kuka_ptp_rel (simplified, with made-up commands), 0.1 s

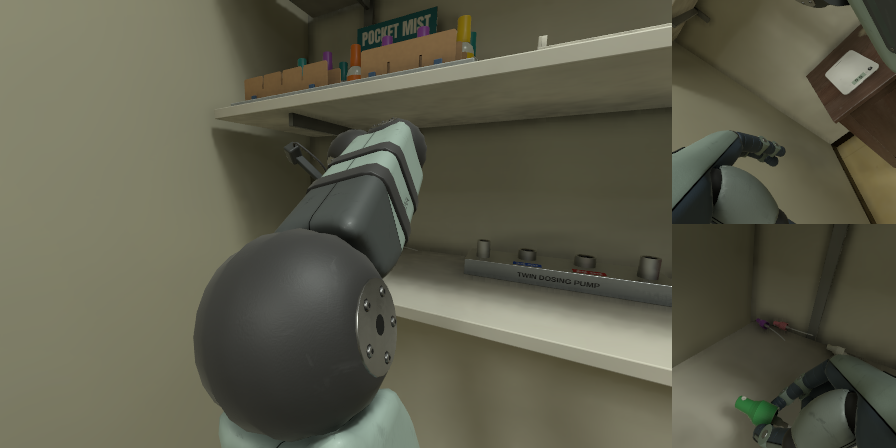R joints 165 -7 -99 81 -57 -40 83, 286 -556 783, 62 -9 -78, -15 -99 -1, 8, tips 14 24 104, 14 52 106, 5 38 53, -8 36 47. L joints 124 36 97 134 51 -22 -55, 284 3 475, 1 -1 -100, -9 100 -1, 81, tips 13 11 103, 20 -90 104, 5 -90 105, -8 -34 55. Torso joints 836. Base. Head -70 10. Camera 73 -74 892, 34 -93 -16, -94 -34 0

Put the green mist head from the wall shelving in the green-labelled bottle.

R: PTP_REL {A1 0.11, A2 -0.72, A3 -0.21, A4 0.49, A5 -0.19, A6 -0.13, A7 -0.02}
R: GRIP(0.0)
L: PTP_REL {A1 0.03, A2 0.80, A3 0.17, A4 0.60, A5 -0.06, A6 -0.16, A7 0.00}
SET_base({forward -0.4, left 1.8, turn_left 0.26})
